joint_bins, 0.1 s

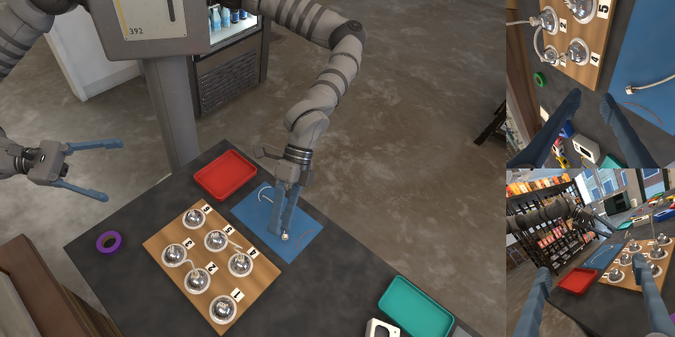R joints 20 54 -31 108 -57 51 -80, 497 -132 180, 24 97 -7, 94 -25 -25, 124. L joints 72 53 -81 96 83 -56 100, 676 241 102, 55 -30 -78, -44 69 -58, 31. Camera 1002 81 756, -61 16 -78, 21 98 4

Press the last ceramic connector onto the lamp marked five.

128 128 128 128 128 128 128 255 131 128 122 130 119 127 105 63
